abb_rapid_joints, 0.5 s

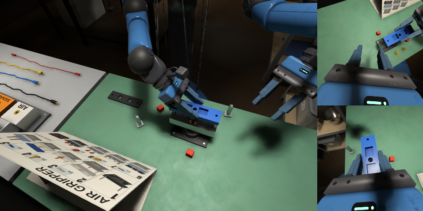R joints -14 20 77 43 -71 117, 598 57 997, 24 72 -65, 95 -32 0, 46. L joints 15 25 87 38 -94 118, 640 227 1068, 37 -53 -76, -82 -57 0, 46. Torso joints 807. Base. Camera 913 6 1433, -59 -13 -80, -10 99 -8
T_ROB_R: MoveAbsJ [-13.5,19.6,77.1,43.1,-70.9,117.3], vmax, fine, tool0;
T_ROB_R: g_MoveTo 45.9;
T_ROB_L: MoveAbsJ [15.2,24.7,86.9,37.6,-94.4,118.5], vmax, fine, tool0;
T_ROB_L: g_MoveTo 45.9;
Set_torso [807.3];
Set_base [0.0,0.0,0.0];

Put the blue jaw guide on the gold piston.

T_ROB_R: MoveAbsJ [-13.4,19.6,76.0,43.4,-70.1,116.5], vmax, fine, tool0;
T_ROB_R: g_MoveTo 36.1;
T_ROB_L: MoveAbsJ [15.2,24.6,87.0,37.6,-94.4,118.5], vmax, fine, tool0;
